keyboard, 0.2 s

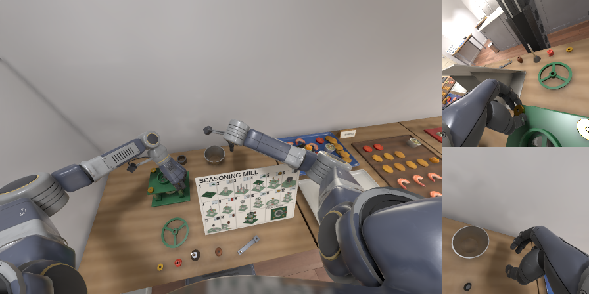R 55 539 430, 0 100 0, 20 0 98, 32, tips 15 23 124, 24 70 125, 6 70 126, -10 40 66, -21 39 60. L -195 626 273, 0 100 -1, -76 1 65, 16, tips 21 -30 124, 24 -62 126, 6 -60 124, -10 -40 60, -21 -40 55. Base. Camera 761, 0 79 62, 100 0 0

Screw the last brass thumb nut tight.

R> x1 L> s1 e19 x15 thumb -1 0 0 ring 0 -1 -3 little 0 0 -2
